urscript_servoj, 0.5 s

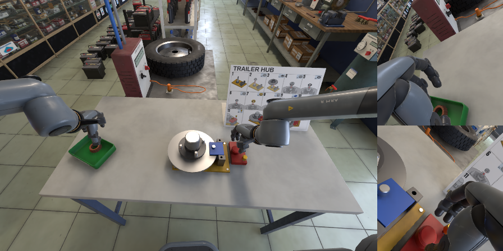R joints 99 81 -122 119 -134 34 -100, 490 -223 941, -1 1 -100, 99 10 -1, 46, tips 17 15 123, 26 78 124, 6 78 125, -13 40 66. L joints 110 101 -122 124 -119 49 -109, 490 304 1037, 1 0 -100, -97 -26 -1, 29, tips 18 -16 108, 27 -78 109, 6 -44 75, -13 -40 66. Torso joints 728. Head -2 49. Camera 128 -3 1481, 66 -2 -75, -4 -100 0
servoj([1.7220, 1.4127, -2.1291, 2.0808, -2.3326, 0.5929, -1.7509]) # right
rq_move(133) # right
set_thumb([0.017, 0.015, 0.123]) # right
set_index([0.026, 0.078, 0.124]) # right
set_middle([0.006, 0.078, 0.125]) # right
set_ring([-0.013, 0.040, 0.066]) # right
servoj([1.9269, 1.7674, -2.1306, 2.1635, -2.0813, 0.8631, -1.8972]) # left
rq_move(178) # left
set_thumb([0.018, -0.016, 0.108]) # left
set_index([0.027, -0.078, 0.109]) # left
set_middle([0.006, -0.044, 0.075]) # left
set_ring([-0.013, -0.040, 0.066]) # left
set_torso([0.728])
set_head([-0.0375, 0.8508])

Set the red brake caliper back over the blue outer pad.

servoj([1.5904, 1.3418, -2.0718, 2.0383, -2.4786, 0.6163, -1.6078]) # right
set_thumb([0.017, 0.016, 0.124]) # right
set_index([0.026, 0.078, 0.125]) # right
servoj([1.9279, 1.7705, -2.1304, 2.1671, -2.0829, 0.8649, -1.8967]) # left
set_thumb([0.018, -0.015, 0.108]) # left
